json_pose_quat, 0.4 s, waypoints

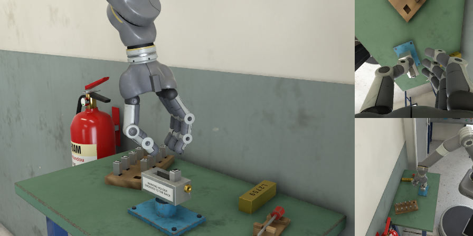R 478 262 141, 15 -4 -99, 99 2 15, 21, tips 0 -12 175, 30 34 178, 0 32 178, -30 34 178. Camera 244 -449 377, 35 91 -23, 93 -37 0
{"arm": {"position": [0.478, 0.262, 0.141], "rotation": [0.068, 0.700, 0.710, 0.036], "gripper": 0.021, "thumb": [0.000, -0.012, 0.175], "index": [0.030, 0.034, 0.178], "middle": [0.000, 0.032, 0.178], "ring": [-0.030, 0.034, 0.178]}}

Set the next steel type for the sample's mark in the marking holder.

{"arm": {"position": [0.480, 0.353, 0.121], "rotation": [0.062, 0.835, 0.546, 0.027], "gripper": 0.022, "thumb": [0.000, -0.012, 0.176], "index": [0.030, 0.035, 0.178], "ring": [-0.030, 0.035, 0.178]}}
